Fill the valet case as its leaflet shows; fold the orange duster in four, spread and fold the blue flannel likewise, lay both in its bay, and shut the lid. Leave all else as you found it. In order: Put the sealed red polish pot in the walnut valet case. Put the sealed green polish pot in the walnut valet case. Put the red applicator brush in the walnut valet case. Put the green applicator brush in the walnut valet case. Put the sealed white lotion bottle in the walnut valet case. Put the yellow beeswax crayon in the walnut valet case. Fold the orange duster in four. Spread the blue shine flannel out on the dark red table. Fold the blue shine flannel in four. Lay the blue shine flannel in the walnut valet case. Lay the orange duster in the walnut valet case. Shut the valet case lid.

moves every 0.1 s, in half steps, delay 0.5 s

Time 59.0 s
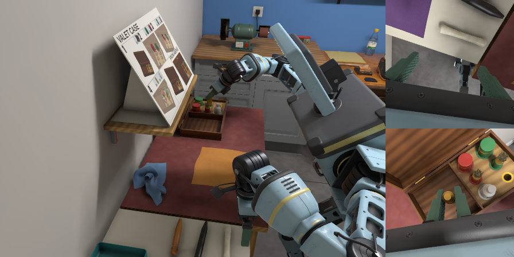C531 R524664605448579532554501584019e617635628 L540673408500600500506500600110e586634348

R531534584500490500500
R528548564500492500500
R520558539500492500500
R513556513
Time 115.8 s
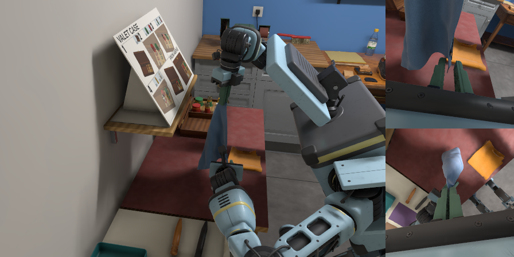C531 R530620497489599502573507568003e571595559 L537676490514534593599501484003e545660363

hold
hold
hold
R501502504500498500500 L498494490488500501500
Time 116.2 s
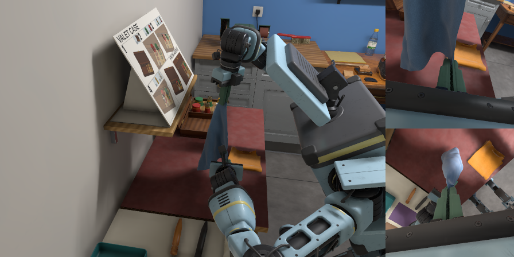C531 R530620497489599502573507568003e571595559 L537676490514534593599501485002e545659363

R504504507500494498500 L496486480476498501500
R509510521501484496500 L495476468465496501500
R513516532501474496500 L494468460458494503500
R514518538501472496500 L488460455454494504500e497404503
R514518536501472496500 L488454453454494504500
R513516532501474496500 L488444453454494504500
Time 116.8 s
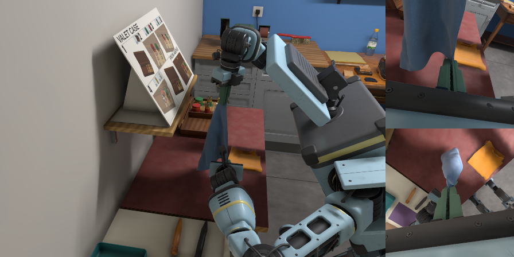C531 R530620497489599502572507569003e571595559 L537676489514537592599500485002e545657363

R510516528501476494500 L486438456453494502500
R511516530501476496500 L488430462453496502500
R513518532501474496500 L487424466451496502500e500412549
R513516532501474496500e512514528 L489422476451494502500e503410563
